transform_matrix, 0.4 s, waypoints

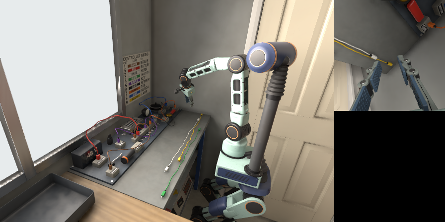R 397 -280 167, -1 -53 -85, 81 -50 30, 40. Base. Camera 47 1017 678, 35 -85 -40, -92 -39 3
matrix: 0.584 0.812 -0.007 0.397 0.688 -0.499 -0.528 -0.280 -0.432 0.303 -0.849 0.167; gripper: 0.040
base: 0.000 0.000 0.000

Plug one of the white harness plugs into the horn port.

matrix: 0.204 0.977 -0.059 0.344 0.627 -0.177 -0.759 -0.283 -0.752 0.118 -0.648 0.106
